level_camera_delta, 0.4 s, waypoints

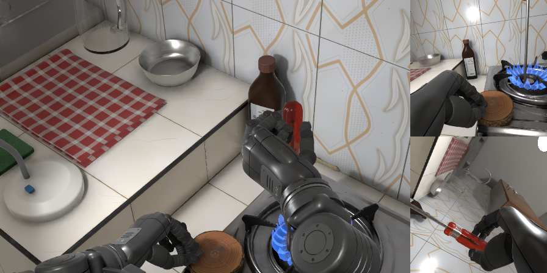R 77 539 599, 39 3 92, -92 -1 39, 17, tips 15 31 124, 24 63 125, 6 63 126, -10 43 56, -22 41 51. L -71 781 584, 63 76 16, -23 38 -90, 0, tips 14 -42 123, 22 -51 126, 4 -50 125, -13 -51 122, -28 -53 109. Base. Camera 812, -4 67 74, 100 6 0

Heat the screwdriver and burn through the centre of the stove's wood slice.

R500500500500500500485t503525491i498488496m500489496 L500504499499500500500t500498499i500502499
